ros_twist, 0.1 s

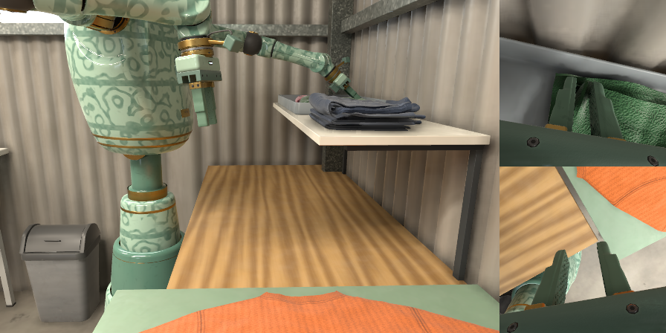R 343 -351 1147, 14 -1 -99, -4 -100 1, 32. L 656 568 1149, 73 18 -66, 26 -97 2, 16. Base. Camera 606 -1060 1229, -23 94 -23, 97 24 0

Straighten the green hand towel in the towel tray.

right_twist: {linear: {x: 0.000, y: 0.000, z: 0.000}, angular: {x: 0.00, y: 0.00, z: 0.00}}
right_gripper: {position: 0.032}
left_twist: {linear: {x: -0.012, y: 0.032, z: 0.001}, angular: {x: 0.00, y: 0.00, z: 0.00}}
left_gripper: {position: 0.030}
cmd_vel: {linear: {x: 0.000, y: 0.000}, angular: {z: 0.00}}
